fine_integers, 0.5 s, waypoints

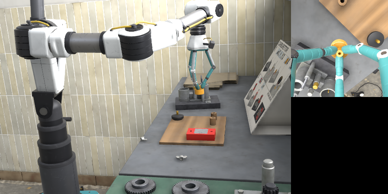R 633 -23 123, -1 -1 -100, -100 -7 1, 8, tips 0 -11 198, 10 5 199, -9 5 199. Base. Camera 555 -1408 468, -10 96 -26, 99 8 -7
63295,-2285,12260,22888,-21300,-74,832,0,-1072,19814,970,519,19881,-871,483,19890,0,0,0

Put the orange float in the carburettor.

58279,9915,13766,22866,-21258,-301,0,0,-272,19614,-431,-281,19381,429,-17,19390,1,1,1
